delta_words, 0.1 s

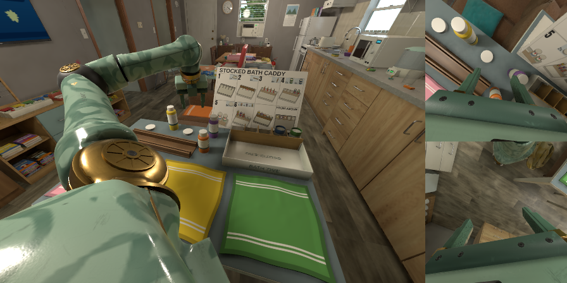R 398 195 -199, 0 100 0, -47 0 88, 110. L -81 264 588, -4 95 30, 99 -1 15, 66. Base. Head 62 38. Camera 433, 0 61 79, 100 0 0

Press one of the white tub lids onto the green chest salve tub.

R right 0 L left 23 down 13 away 17 tipnear 1 ccw 4 B500500500 E500500
